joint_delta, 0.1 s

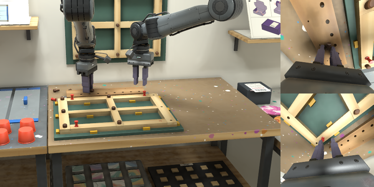R joints -8 4 -45 83 11 -75 64, 261 -12 87, 0 0 -100, 50 87 0, 26. L joints -2 -1 -8 67 2 -65 66, 369 191 31, 0 0 -100, -86 52 0, 22. Torso joints 787. Base. Camera -1323 326 608, 92 -20 -33, -20 -98 2

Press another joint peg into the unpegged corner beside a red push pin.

L500500500500500501500478
